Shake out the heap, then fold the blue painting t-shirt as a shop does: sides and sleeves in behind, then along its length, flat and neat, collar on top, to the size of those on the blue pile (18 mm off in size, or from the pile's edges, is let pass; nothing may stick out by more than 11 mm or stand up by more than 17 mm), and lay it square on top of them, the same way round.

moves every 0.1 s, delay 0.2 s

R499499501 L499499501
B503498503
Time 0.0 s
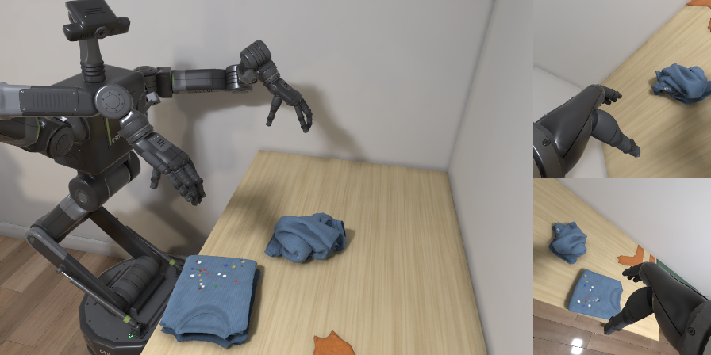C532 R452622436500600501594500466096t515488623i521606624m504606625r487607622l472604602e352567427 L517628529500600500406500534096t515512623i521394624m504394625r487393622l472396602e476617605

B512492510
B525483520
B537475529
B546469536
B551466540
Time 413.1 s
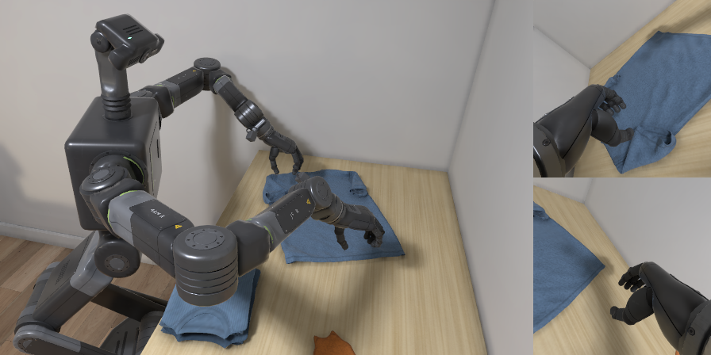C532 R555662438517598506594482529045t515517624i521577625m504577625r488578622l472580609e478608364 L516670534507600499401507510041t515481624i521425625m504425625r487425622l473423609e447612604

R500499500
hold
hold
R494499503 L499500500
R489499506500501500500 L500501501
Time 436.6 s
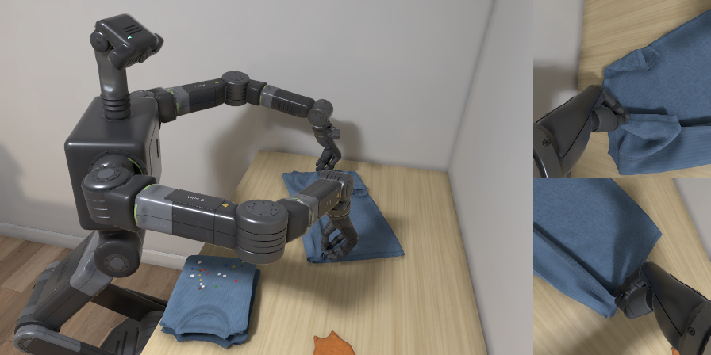C532 R543688459453588494587547513000t515537622i521547625m504545624r488547622l472549610e498617395 L549684553460590485416457468000t513452623i522452625m506444628r487453622l472451609e474617581

R508501501499500501500e503499511 L503506500
R506500500500500501500 L503505500500499501500
R504499500500500501500 L502503500500500501500
R502499500
L499499500500500500500
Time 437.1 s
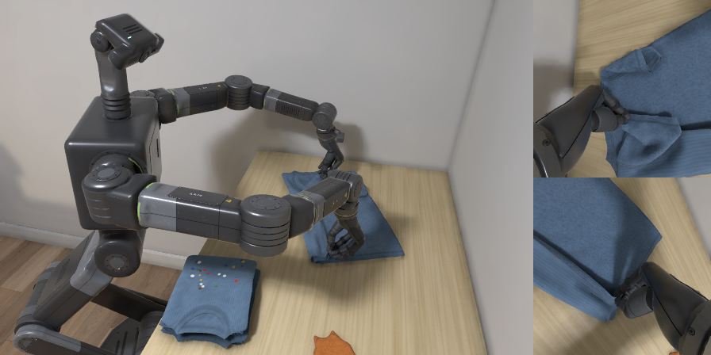C532 R547689460451587493586550513000t515537622i521548625m504545624r488547622l472549610e500618399 L551688553457589484417454468000t513452623i522452625m506444628r487453622l472451609e476620577

hold
hold
hold
R500499499 L503499498500501500500
R502499499 L506500496499503501500
R502500500 L507501494499504501500
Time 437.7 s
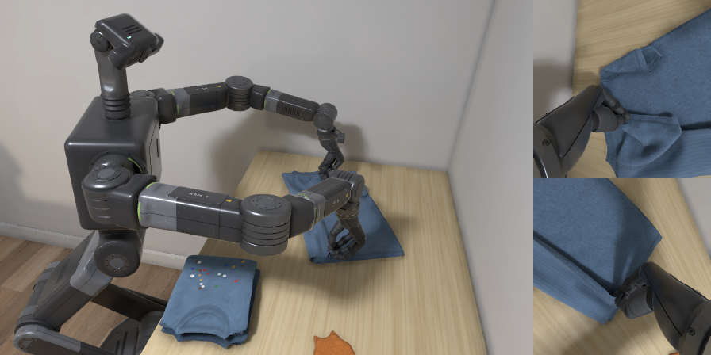C532 R547689460450587493586550513000t515537622i521548625m504545624r488547622l472549610e500618400 L551688553457589484417454468000t513452623i522452625m506444628r487453622l472451609e477620576

R502500500 L507501495500504501500
hold
hold
hold
hold
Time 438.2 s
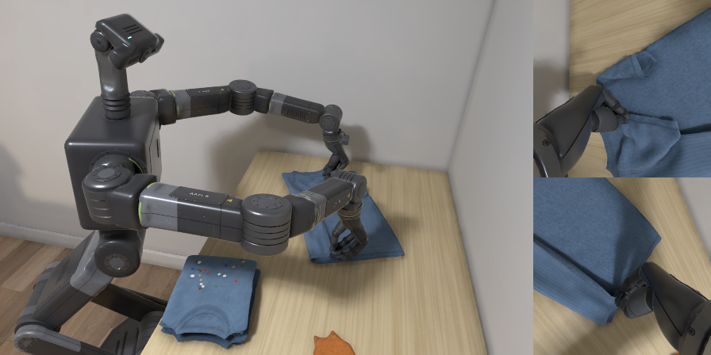C532 R548689460450587493586550513000t515537622i521548625m504545624r488547622l472549610e500618401 L554689551455588486416453473000t513452623i522452625m506444628r487453622l472451609e479621571

hold
hold
R501499500 L502500499
R503499500 L504500499
R505499500 L504500499
R504500500 L504500500
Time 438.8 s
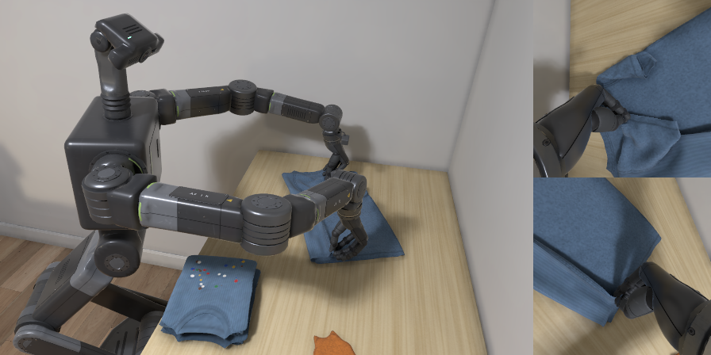C532 R549689460450587493586550513000t515537622i521548625m504545624r488547622l472549610e500618401 L555689551455588486416453473000t513452623i522452625m506444628r487453622l472451609e480621571

R502499500
hold
hold
hold
hold
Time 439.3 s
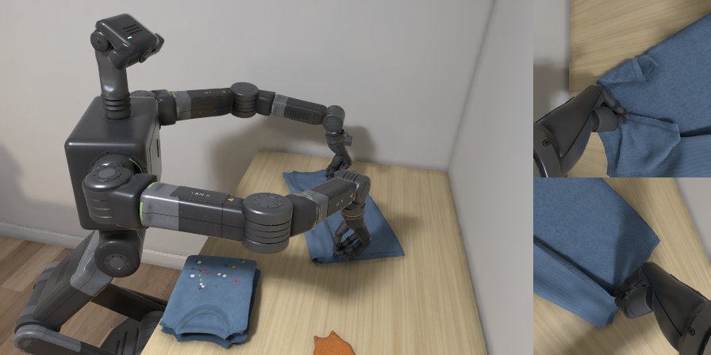C532 R551689460450587493586550513000t515537622i521548625m504545624r488547622l472549610e501619402 L557689551455588485416453473000t513452623i522452625m506444628r487453622l472451609e481622568

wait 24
Rt504526488i498485492m501495496r500503500l500502500 Lt505474486i497514493m499513493r500497500l500497500
Rt502510497i499500499m500507500r500508500l499508500 Lt503494496i499501498m498502496r500492500l499492500
Rt501495501i500514500m500514500r500516500l499516501 Lt502515501i499488501m499493497r499484500l500483500
Rt501490502i500516501m501517501r500512500l500514500 Lt502521502i498483501m500492498r500488500l500486500
Rt501487503i500515500m501515501r500508499l501507499 Lt502524502i499488501m500492499r501492499
Rt500493501i500507500m501508501r500505500l501505499 Lt500511501i499493500m500496500r501494500l501495500
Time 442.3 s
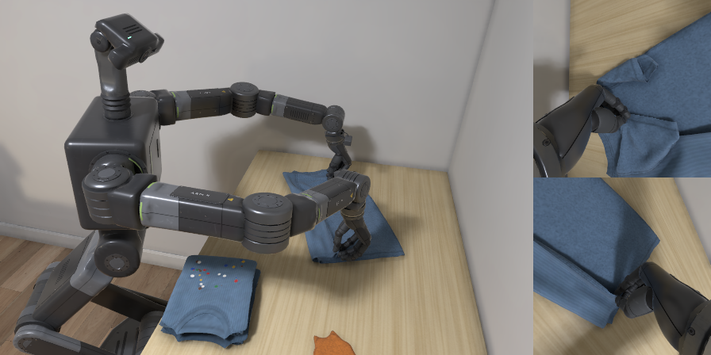C532 R551689460450587493586550513004t515536623i521556625m503556624r488559622l471561610e501619402 L557689551455588485416453473000t514457623i522445625m504440625r487441622l472439610e481622568

Rt500498500m500502500r500504500 Lt500503500
Rt500501500i500499500 Lt500499500
L499498499i500499500
L499496499t500499500
L499495499
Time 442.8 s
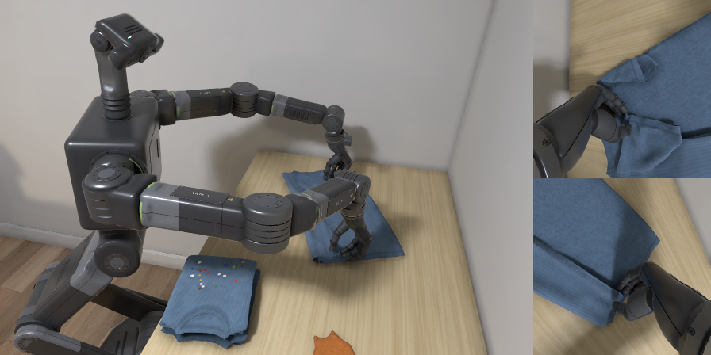C532 R551689460450587493586550513023t515528624i521566625m504566625r488566622l472568609e501619402 L557689551455588486416453473024t515473624i521435626m504434625r488434622l473432610e481622568

L499495500
hold
hold
hold
R501498500500500499500 L500498500500500499500
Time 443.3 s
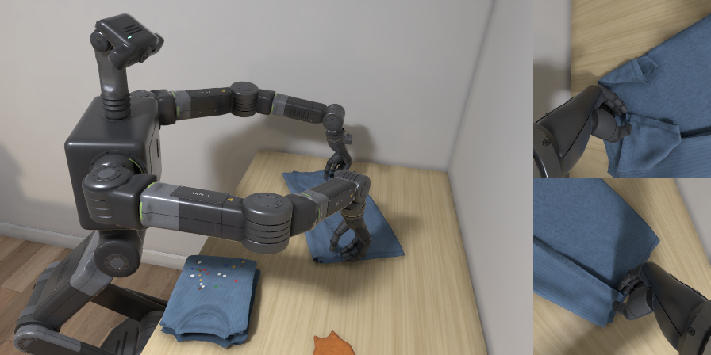C532 R551689460450587493586550513023t515528625i521566625m504566625r488566622l472568609e501619402 L557688551455588485416453473023t515472624i521434626m504434625r488434622l473432610e481622568

R503497500500500498500 L501497501500501498500
R506496500500500496500 L503495501501501497500
R509494501501500495500 L505493501502502496500
R514491501501500493500 L506490498502502493500
R518488501501500490500 L506487495502503491500
R522485502502500489500 L507483493502504490500e497489508
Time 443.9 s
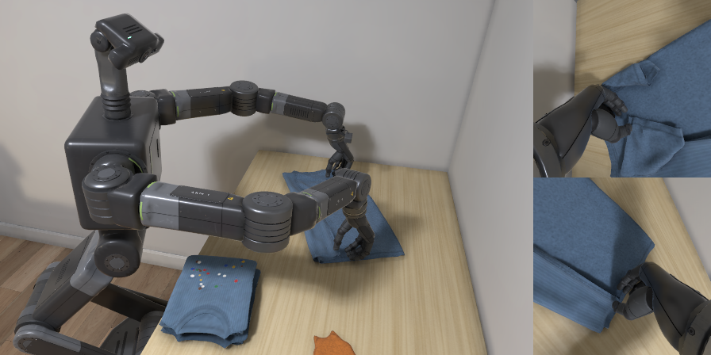C532 R554688460455589493588545513023t515528625i521566625m504566625r488566622l472568609e501618403 L559686552459590488413457474023t515472624i521434626m504434625r488434622l473432610e481621568

R526483503502500488500 L507481491502504490500
R529485503502500488500e502495509 L508482490502504490500
R530487503502500488500e502496511 L508485489503504490500
R531492503502500488500e503501513 L508490488503503490500
R532498503501500489500e503506517 L508495488502503490500
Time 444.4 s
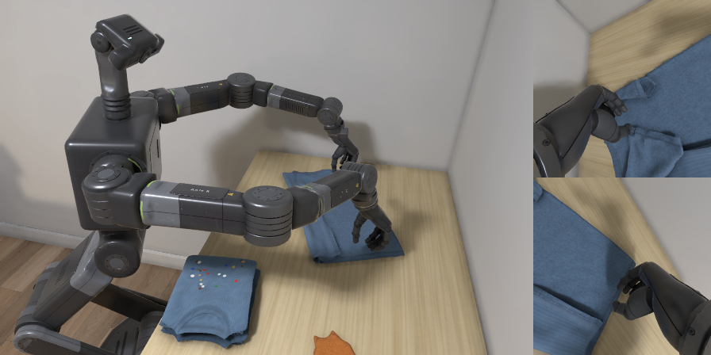C532 R568681462473596496595527514023t515528625i521566625m504566625r488566622l472568609e501616404 L564679548475597494406474479023t515472624i521434626m504434625r488434622l473432610e479616573

R533502504501500489500 L509498488501503490500
R534504504501500490500 L510499487502503490500
R532505504502500490500 L509499487502502491500
R530507504502500491500 L509499487501502492500
R524506503501500493500 L507498490501502494500
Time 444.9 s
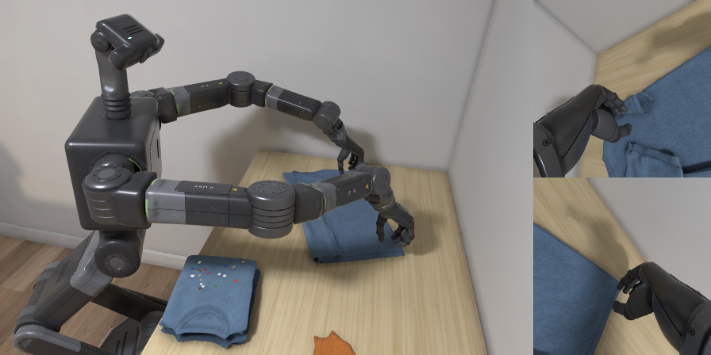C532 R586681464491600498598509515023t515528625i521566625m504566625r488566622l472568609e503618413 L570677542492600499402492483023t515472624i521434626m504434625r488434622l473432610e479615573

R518506503500500495500 L505499491501502495500
R509502501
R502501500500500498500
hold
hold
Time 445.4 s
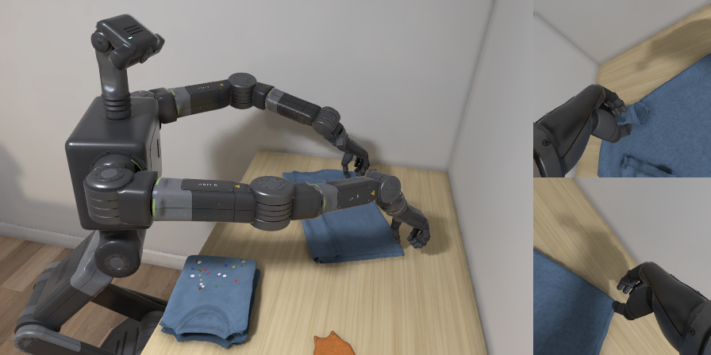C532 R597684466500600500599500515023t515528625i521566625m504566625r488566622l472568609e503625426 L573677538500600500401500485023t515472624i521434626m504434625r488434622l473432610e479616572

hold
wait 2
R497498499
R496498499
L499498499
hold
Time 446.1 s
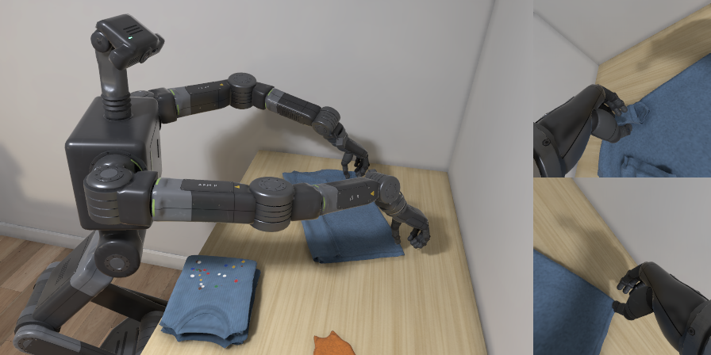C532 R596684466501600500599500515023t515528625i521566625m504566625r488566622l472568609e503625425 L573677538500600500401500485023t515472624i521434626m504434625r488434622l473432610e479616572

hold
hold
Rt500495500i500505500m500505500r500506500l500505500 L502499501t500505500i500495500m500495500r500495500l500495500
R498500499t500489500i500511500m500511500r500511500l500511500 L506499501t500509500i500491500m500491500r500491500l500491500
R498502499i500510500r500510500l500510500 L510500502
R498503500t500493500 L512500502
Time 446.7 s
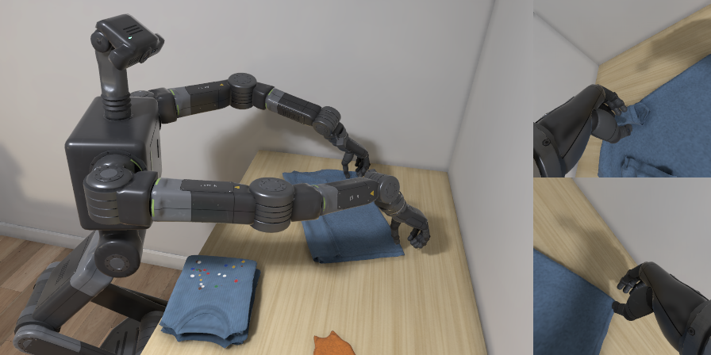C532 R596684465501600500599500515028t515525625i521569625m504569625r488570622l472571609e503624424 L574677538500600500401500486029t515475625i521431626m504431625r488431622l473429610e480616571

R498502500501501501500 L513501503
R498502500 L514502503
R498503499 L513503502
R498504499 L511504501
R498503499 L508507501
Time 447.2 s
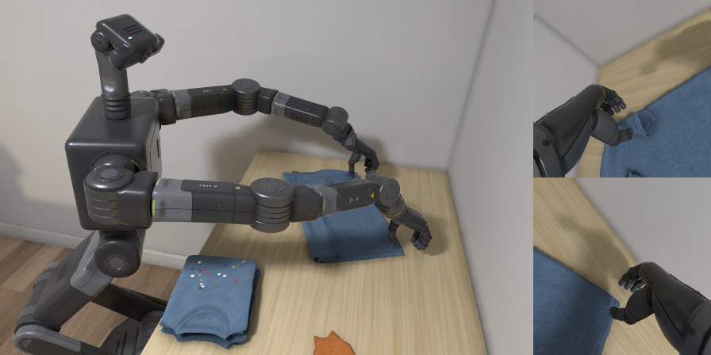C532 R596686466500600500599500514046t515516625i521577625m504577625r487578622l472579609e502625426 L581679540500600500401500486041t515481624i521425626m504425625r488425622l473423610e483618565

R497503500 L506509501
R497503500 L504512501
R498504499 L502513501
R498503499500500501500 L500513500
R498502500 L499512500
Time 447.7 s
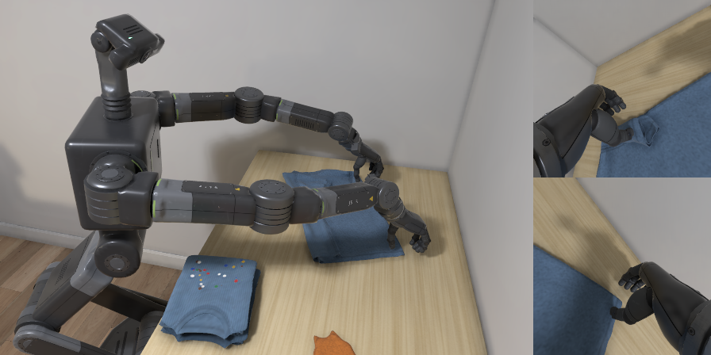C532 R596689465500600500599500514046t515516625i521577625m504577625r487578622l472579609e502627427 L585684541500600500401500486041t515481624i521425626m504425625r488425622l473423610e485624557

R498501500 L498509500
R498501499499500500500 L498506499
L498503499
hold
hold
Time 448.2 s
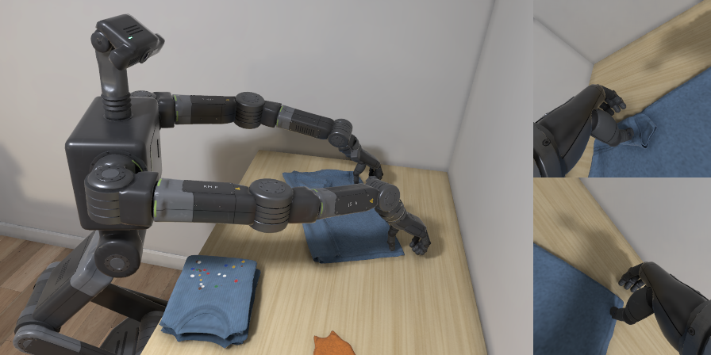C532 R596690466498600500599502514046t515516625i521577625m504577625r487578622l472579609e502628430 L586689540500600500401500485041t515481624i521425626m504425625r488425622l473423610e485626555

hold
hold
hold
L497498500
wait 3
R497498499
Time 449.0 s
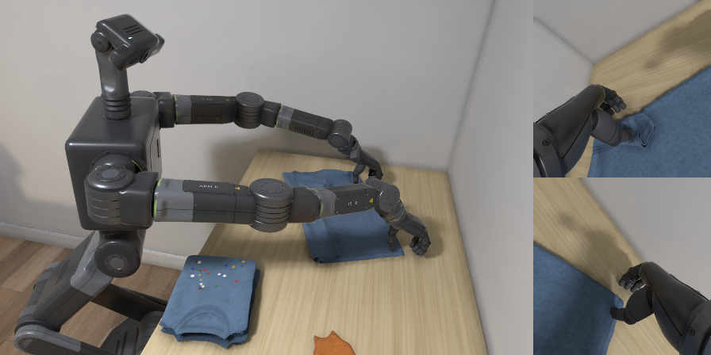C532 R596690466498600500599502514046t515516625i521577625m504577625r487578622l472579609e502628430 L585689541500600500401500486041t515481624i521425626m504425625r488425622l473423610e485626556

R495498500 L496498500 B502499500
R493498501 L493498501 B504498500
R490498502 L491499503e496494512 B507496500
R488499503 L488499503 B510495500
R486498503 L486498503 B513494500
R485499504e501492486 L485498503 B513494500
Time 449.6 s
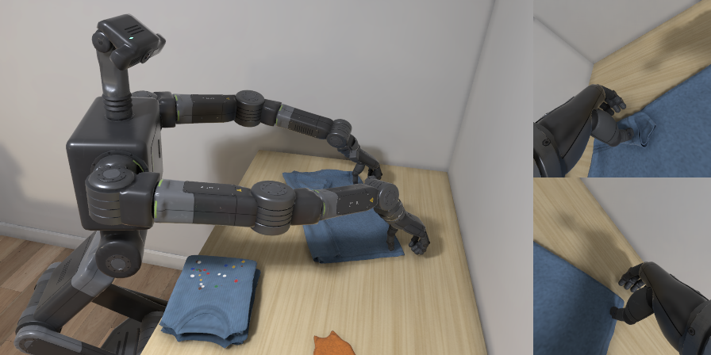C532 R596690466498600500599502514046t515516625i521577625m504577625r487578622l472579609e504627425 L585689541500600500401500485041t515481624i521425626m504425625r488425622l473423610e486625559

R486499504 L486500504 B513494500
R486498504 L486498504 B512495500
R487497503 L488498504 B510495500
R490499502 L491498502 B507496500
L494498501
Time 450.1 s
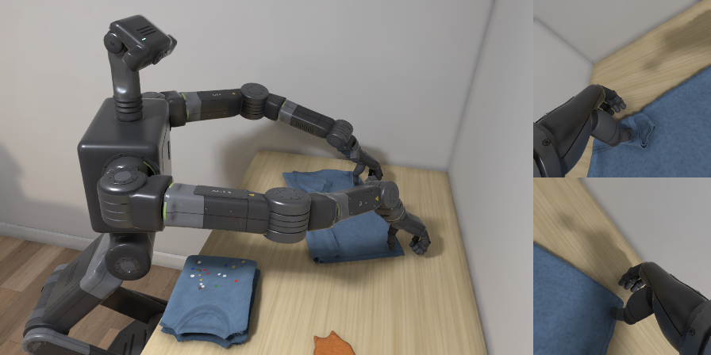C532 R596690465499600500599502514046t515516625i521577625m504577625r487578622l472579609e512623413 L585689540500600500401500485041t515481624i521425626m504425625r488425622l473423610e489622567

R497498500
hold
hold
hold
L499499499
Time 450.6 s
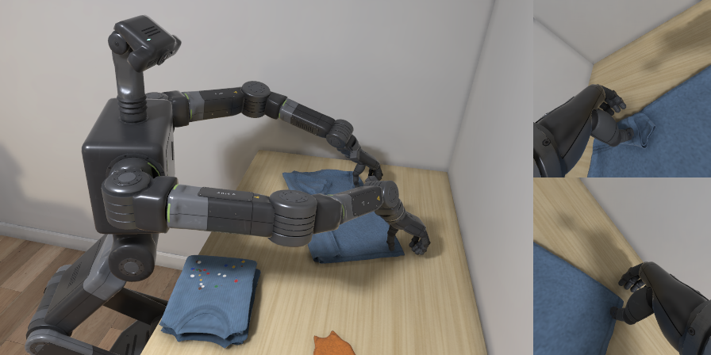C532 R596690465498600500599502514046t515516625i521577625m504577625r487578622l472579609e513623412 L585689540500600500401500485041t515481624i521425626m504425625r488425622l473423610e490622568

hold
hold
L500499500
L502499500
L504499500
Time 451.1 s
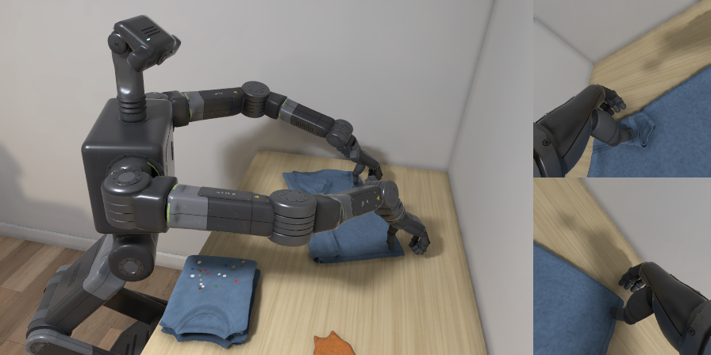C532 R596690465498600500599502514046t515516625i521577625m504577625r487578622l472579609e513623412 L585689540500600500401500485041t515481624i521425626m504425625r488425622l473423610e490622568

L506499501
L507499501
L507499502
L507499502
L506499502
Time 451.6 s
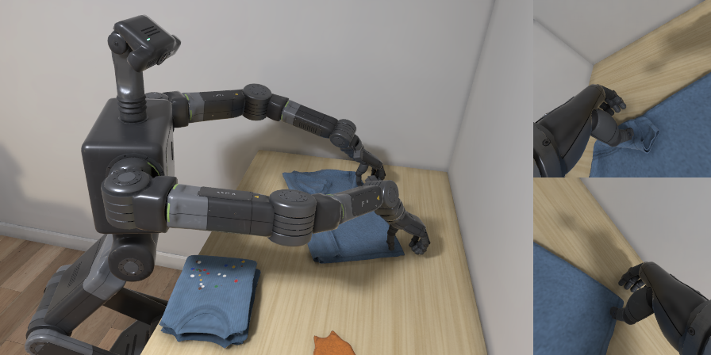C532 R596690465498600500599502514046t515516625i521577625m504577625r487578622l472579609e513623412 L588689541500600500401500485041t515481624i521425626m504425625r488425622l473423610e491623565

L505499501
L503499501
hold
hold
hold
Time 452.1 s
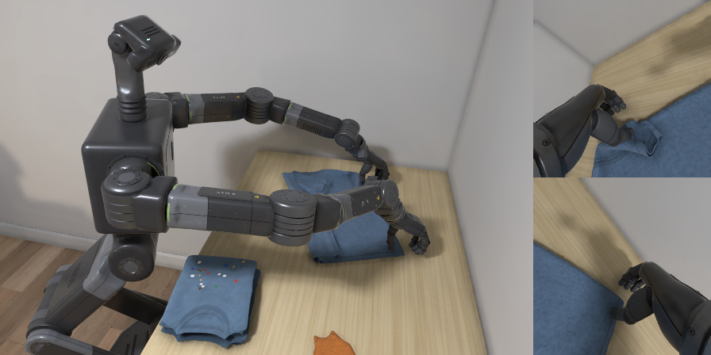C532 R596690465498600500599502514046t515516625i521577625m504577625r487578622l472579609e513623412 L591690542500600500401500485041t515481624i521425626m504425625r488425622l473423610e493624561

L500498501
L502499501
L504499501
L504500502
L506499502
L506500503
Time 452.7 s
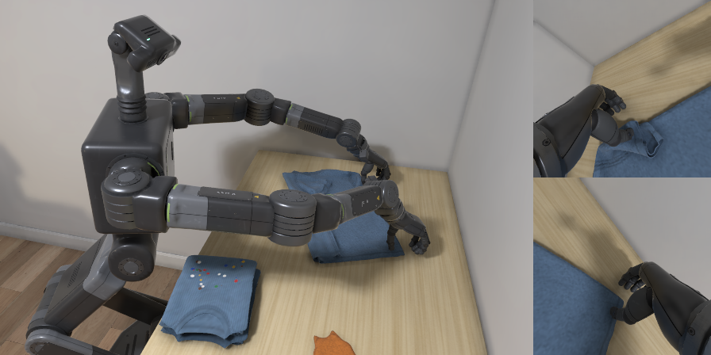C532 R596690465498600500599502514046t515516625i521577625m504577625r487578622l472579609e513623412 L593690543500600500401500485041t515481624i521425626m504425625r488425622l473423610e493625559

L506500502
L505500502
L504499501501500499500
L502499502
hold
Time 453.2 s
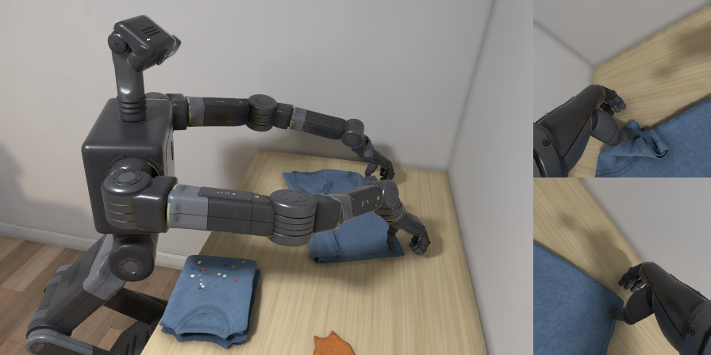C532 R596690465498600500599502514046t515516625i521577625m504577625r487578622l472579609e513623412 L597690544500600500401500486041t515481624i521425626m504425625r488425622l473423610e495627553

hold
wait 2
L498496500
L498493500
L498490499
L497488499499499500500
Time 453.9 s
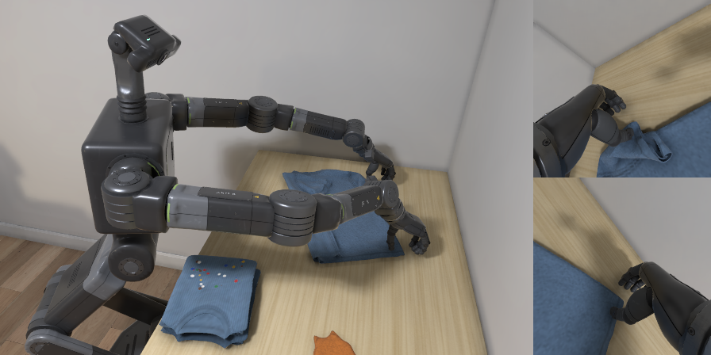C532 R596690465498600500599502514046t515516625i521577625m504577625r487578622l472579609e513623412 L597690544500600501401500485041t515481624i521425626m504425625r488425622l473423610e496627551

L494488498
L490491497
L488497496
L488502496
L491506497
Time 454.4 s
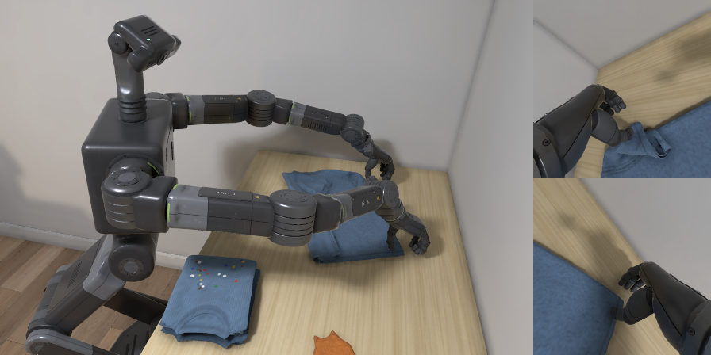C532 R596690465498600500599502514046t515516625i521577625m504577625r487578622l472579609e513623412 L595686543500600500401500484041t515481624i521425626m504425625r488425622l473423610e494624557

L495508499
L498507499
L499505500
hold
hold
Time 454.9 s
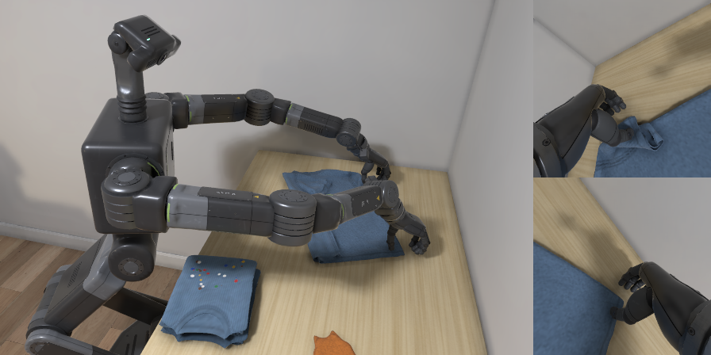C532 R596690465498600500599502514046t515516625i521577625m504577625r487578622l472579609e513623412 L593689543500600500401500485041t515481624i521425626m504425625r488425622l473423610e493625560

L498499499
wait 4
L500499500
L501499500
L503499500
L505499501
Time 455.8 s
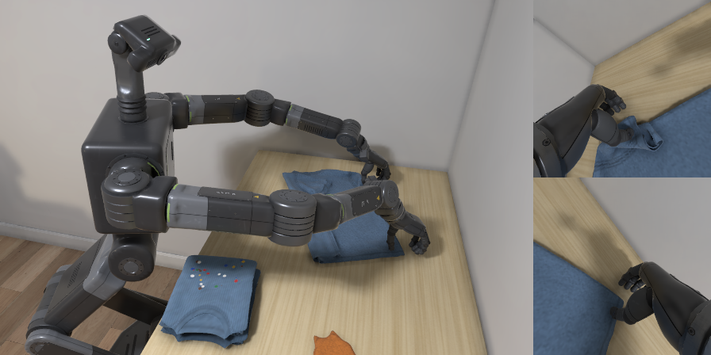C532 R596690465498600500599502514046t515516625i521577625m504577625r487578622l472579609e513623412 L593690543500600500401500485041t515481624i521425626m504425625r488425622l473423610e493626559

L506500501500501500500
L505500501
L503499502
L502499501
L500499500501500500500
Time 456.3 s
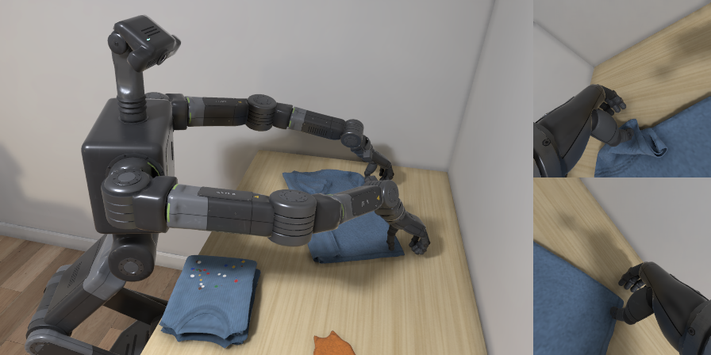C532 R596690465498600500599502514046t515516625i521577625m504577625r487578622l472579609e513623412 L596691544500600500401500485041t515481624i521425626m504425625r488425622l473423610e495628553

hold
hold
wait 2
R499500500 L498499500
R499501500 L498501500
R498502500 L498502499
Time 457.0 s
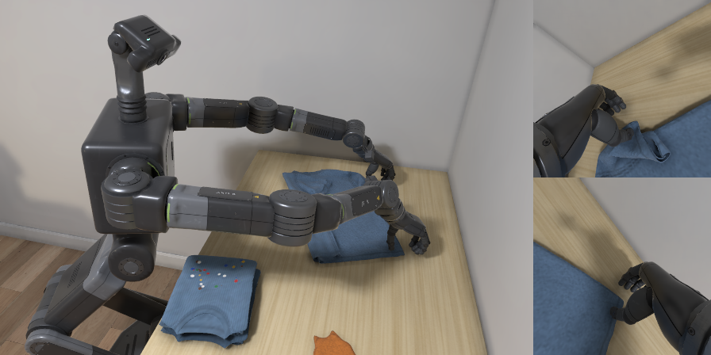C532 R596690465498600500599502514046t515516625i521577625m504577625r487578622l472579609e513623412 L597691544500600500401500486041t515481624i521425626m504425625r488425622l473423610e496628551

R498502499 L498502499
R498502499 L498501499
R499502500 L498502500
R499502500 L497502500
R499502500 L497503500
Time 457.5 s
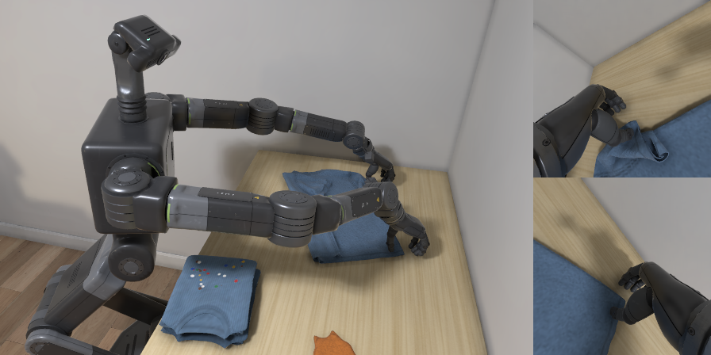C532 R596692465498600500599502514046t515516625i521577625m504577625r487578622l472579609e513624412 L597692544500600500401500486041t515481624i521425626m504425625r488425622l473423610e496629549

hold
Lt500501500
Rt499500500
hold
hold
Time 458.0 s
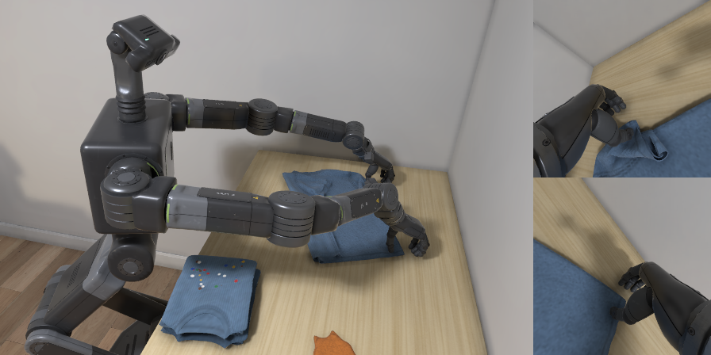C532 R596692465498600500599502514046t515516625i521577625m504577625r487578622l472579609e513624413 L597692544500600500401500486040t515481624i521425626m504425625r488425622l473423610e496629549

Rt500505500i500496500m500496500r500496500l500496500 Lt500497500i500505500m500504500r500504500l500502500
R497501500i500495500m500495500r500495500l500495500 L497502500t500496500i500506500m500505500r500505500l500503500
R496501500t500505500i500495500m500495500r500495500l500495500 L496502499i500506500m500505500r500505500l500504500
R496501499t500505500i500495500m500495500r500495500l500495500 L496502500t500496500i500506500m500505500r500505500l500503500
R496502499t500505500i500495500m500495500r500495500l500495500 L496502500i500506500m500505500r500505500l500504500
R496502499t500505500i500495500m500495500r500495500l500495500 L495502500t501497501i500506500m500505500r500506500l500504500
R496502499t500505500i500495500m500495500r500495500l500495500 L495502500t500497501i500507500m500505500r500505500l500505500
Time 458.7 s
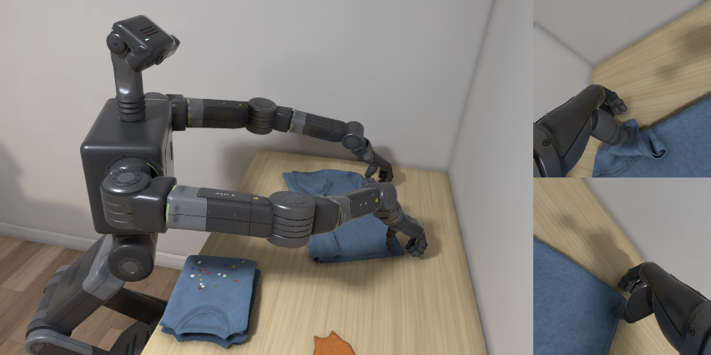C532 R595692465498600500599502514036t515520625i521571625m504571625r488571622l472573609e513624412 L596692544500600500401500486031t514478624i521432626m504431625r488431622l473427610e496629551

R496502499t501505500i500495500m500495500r500495500l500495500 L495502500t500496501i500506500m500505500r500506500l500505500
R496502499t501506500i500495500m500495500r500495500l501494500 L496503500t500495500i500507500m500505500r500506500l500505500
R496502499t500506500i500495500m500495500r500495500l501494500 L496503500t500495500i500507500m500505500r500506500l500506500
R496502499t500506500i500494500m500495500r500495500l500494500 L496503500t500494500i500507500m500505500r500506500l500506500
R496502499t500506500i500494500m500495500r500495500l500495500 L496502500t501494500i500507499m500505500r500506500l500506500
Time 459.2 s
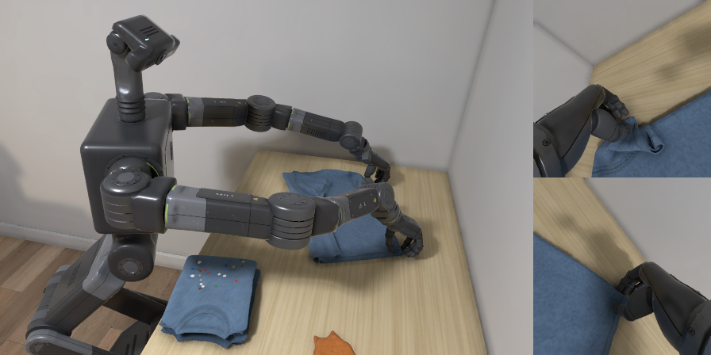C532 R593692465498600500599502514021t515526625i521563626m504563625r488563622l472565609e513624410 L595692543500600500401500486016t515471625i521442626m504439625r488440622l472434610e495628554

R496502499t500507500i500494500m500495500r500495500l500495500 L496503501t501494500i500507498m500505500r500506500l500506500
R496502498t501507500i500494500m500495500r500495500l500494500 L496503501t501493500m500505500r500506500l500506500
R496503498t501508499i500494499m500495500r500494500l500494500 L495503500t500493500m500506500r500506499l500506500
R496503498t501508499i500493499m500495500r500494500l500494500 L495503500t500498499m500506499l500506500
Rt500503499m500494499r500494500l500495500 L496503500t500494498m500502499l500505499
